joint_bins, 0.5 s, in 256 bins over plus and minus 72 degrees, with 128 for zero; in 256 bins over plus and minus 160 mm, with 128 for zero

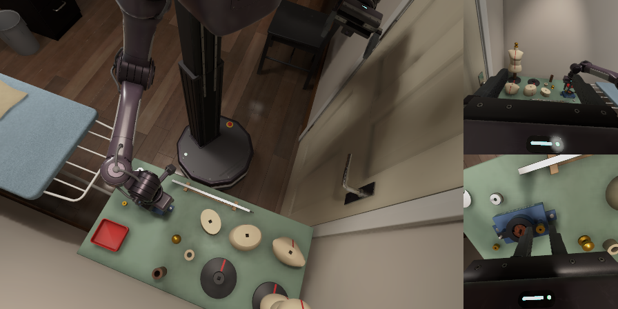R joints -18 11 42 88 -69 -69 98, 261 -455 77, -1 0 -100, 94 34 -1, 27. L joints -38 29 38 140 -65 30 -135, 326 150 483, 40 -91 -7, -91 -41 10, 110. Torso joints 931. Base. Camera 500 -417 886, -26 31 -92, 63 77 8

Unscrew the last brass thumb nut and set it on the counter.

126 130 124 125 136 132 124 56 128 128 128 128 128 128 128 255 128 128 128 128
